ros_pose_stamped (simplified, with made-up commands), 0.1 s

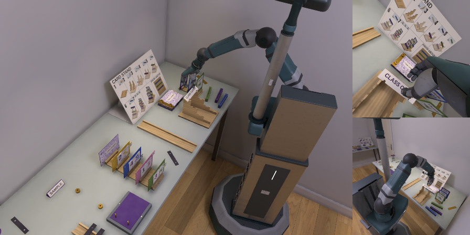R 188 574 186, -7 -26 -96, 24 93 -27, 33, tips 15 22 125, 21 70 126, 4 70 125. Base. Camera -1230 367 1279, 71 14 -69, 25 -97 7
pose: {position: {x: 0.1877, y: 0.5737, z: 0.1859}, orientation: {x: -0.123, y: -0.983, z: 0.137, w: 0.018}}
gripper: {position: 0.0326}
thumb: {thumb_x: 0.0155, thumb_y: 0.0225, thumb_z: 0.1247}
index: {index_x: 0.0209, index_y: 0.0696, index_z: 0.1258}
middle: {middle_x: 0.0041, middle_y: 0.0705, middle_z: 0.1255}
base: {forward: 0.0000, left: 0.0000, turn_left: 0.000}

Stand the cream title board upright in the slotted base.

pose: {position: {x: 0.1888, y: 0.5824, z: 0.1873}, orientation: {x: -0.120, y: -0.958, z: 0.258, w: 0.031}}
gripper: {position: 0.0280}
thumb: {thumb_x: 0.0155, thumb_y: 0.0245, thumb_z: 0.1237}
index: {index_x: 0.0209, index_y: 0.0666, index_z: 0.1248}
middle: {middle_x: 0.0041, middle_y: 0.0680, middle_z: 0.1255}
